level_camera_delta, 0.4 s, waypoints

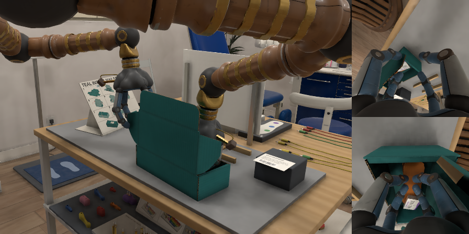R 64 435 885, -15 98 10, -99 -16 6, 22, tips 0 -20 178, 20 1 178, 0 22 179, -21 0 178. L -120 334 1044, 14 98 -16, -65 21 73, 69, tips 0 45 179, 45 0 179, 0 -44 179, -45 0 179. Base. Camera 1308, 1 29 96, 100 -3 0

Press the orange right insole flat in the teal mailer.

R500508500500500500505t500495502i505498503m500501500r500500500 L535499514503526496501t500500500i500500500m500500500r500500500 B500500500
